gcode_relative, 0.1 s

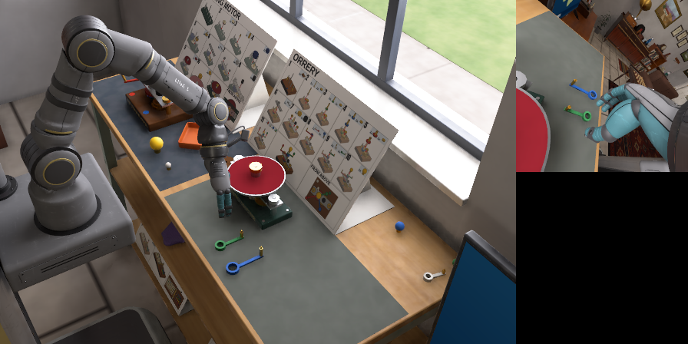R 378 -152 99, 0 0 -100, -40 -92 0, 42, tips 12 12 104, 20 67 106, 5 66 105. Base. Camera -42 -1007 1043, 38 64 -66, 86 -52 0

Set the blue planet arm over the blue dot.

G91 G1 X-5.3 Y-14.6 Z-6.4 A0.0 B0.1 C-4.0 S41.7
